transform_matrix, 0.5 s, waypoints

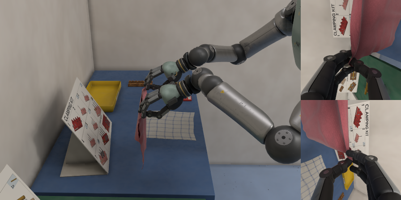R 685 -117 1148, 84 -1 -54, 54 0 84, 0, tips 0 -6 143, 23 -2 144, 0 9 149, -23 2 144. L 685 115 1146, 84 0 -54, -54 1 -84, 0, tips 0 7 145, 23 0 145, 0 -9 149, -23 5 143. Base. Camera 589 1168 1699, 6 -90 -43, -100 -6 -2
right matrix: 0.005 0.535 0.845 0.685 1.000 0.000 -0.006 -0.117 -0.003 0.845 -0.535 1.148; gripper: 0.000; thumb: 0.000 -0.006 0.143; index: 0.023 -0.002 0.144; middle: 0.000 0.009 0.149; ring: -0.023 0.002 0.144
left matrix: -0.005 -0.537 0.844 0.685 -1.000 0.012 0.002 0.115 -0.011 -0.844 -0.537 1.146; gripper: 0.000; thumb: 0.000 0.007 0.145; index: 0.023 0.000 0.145; middle: 0.000 -0.009 0.149; ring: -0.023 0.005 0.143
base: 0.000 0.000 0.000

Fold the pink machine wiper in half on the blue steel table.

right matrix: 0.003 0.533 0.846 0.685 1.000 0.002 -0.005 -0.118 -0.005 0.846 -0.533 1.149; thumb: 0.000 0.001 0.140; index: 0.023 -0.003 0.144; middle: 0.000 -0.003 0.144; ring: -0.023 0.003 0.144
left matrix: -0.005 -0.537 0.843 0.685 -1.000 0.010 0.000 0.115 -0.008 -0.843 -0.537 1.146; thumb: 0.000 -0.006 0.139; index: 0.023 0.003 0.143; middle: 0.000 0.005 0.143; ring: -0.023 0.005 0.144
